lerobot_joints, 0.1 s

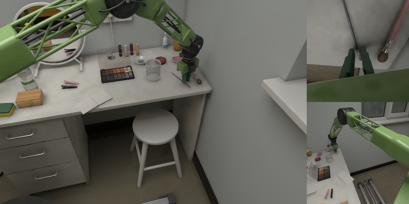R joints 6 71 63 0 47 -88, 1087 -101 10, 0 0 -100, 99 -13 0, 18. Torso joints 721. Base. Camera 308 -703 772, 49 54 -68, 74 -67 0
{"j1.pos": 5.6, "j2.pos": 70.8, "j3.pos": 62.7, "j4.pos": 0.0, "j5.pos": 46.7, "j6.pos": -88.4, "grip.pos": 18, "t1.pos": 720.9, "forward.pos": 0.0, "left.pos": 0.0, "turn_left.pos": 0.0}

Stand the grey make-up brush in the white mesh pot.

{"j1.pos": 5.6, "j2.pos": 71.5, "j3.pos": 62.4, "j4.pos": 0.0, "j5.pos": 46.1, "j6.pos": -88.4, "grip.pos": 18, "t1.pos": 721.0, "forward.pos": -0.1, "left.pos": 0.1, "turn_left.pos": 0.0}
